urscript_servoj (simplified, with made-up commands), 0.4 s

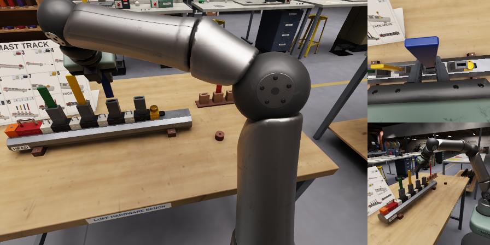R joints -161 -27 -97 82 -60 75 63, 540 288 1078, 61 2 -79, 3 -100 0, 23. Torso joints 310. Base. Head -10 41. Camera 16 136 1330, 74 -13 -66, -17 -99 0
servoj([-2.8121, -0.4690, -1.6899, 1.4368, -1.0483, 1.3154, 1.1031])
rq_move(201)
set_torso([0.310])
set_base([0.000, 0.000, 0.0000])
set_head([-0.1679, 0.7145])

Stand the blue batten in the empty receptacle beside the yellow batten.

servoj([-2.8012, -0.4681, -1.6858, 1.4516, -1.0480, 1.3040, 1.1099])
rq_move(224)
